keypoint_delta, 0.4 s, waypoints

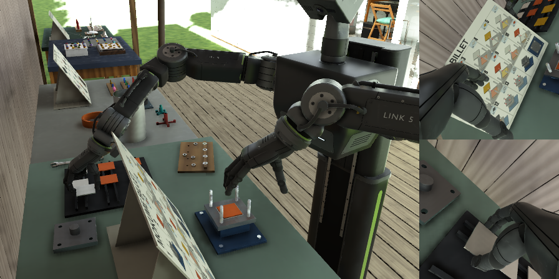R -345 566 894, -1 100 0, -95 -1 -33, 47, tips 12 8 105, 20 68 106, 5 68 106, -8 34 51, -18 34 46. L 87 376 599, 0 100 0, 99 0 -13, 81, tips 13 10 103, 18 -89 104, 3 -90 105, -11 -90 102, -24 -88 86. Base. Camera 619, 0 42 91, 100 0 0

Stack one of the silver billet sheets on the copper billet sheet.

R637398550487500497515501505t500504500i500499500m500499500r500500501l500500500 L501500500 B500500500
